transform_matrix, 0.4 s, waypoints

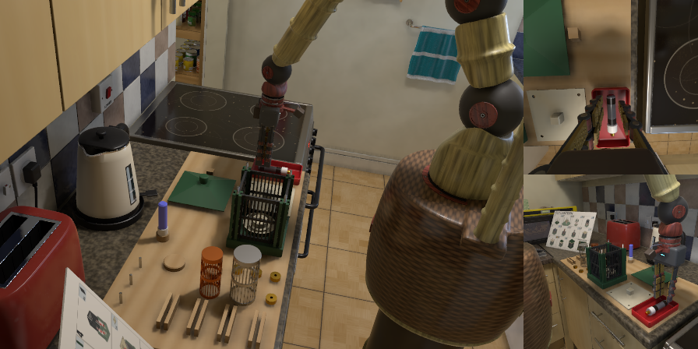R 574 -132 979, 1 0 -100, 27 -96 1, 31. Camera 115 1074 1738, 30 -79 -54, -90 -42 11
matrix: 0.963 0.269 0.010 0.574 0.269 -0.963 -0.002 -0.132 0.009 0.005 -1.000 0.979; gripper: 0.031

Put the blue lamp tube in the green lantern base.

matrix: 0.963 0.267 0.045 0.613 0.267 -0.964 0.011 -0.068 0.046 0.001 -0.999 1.034; gripper: 0.042
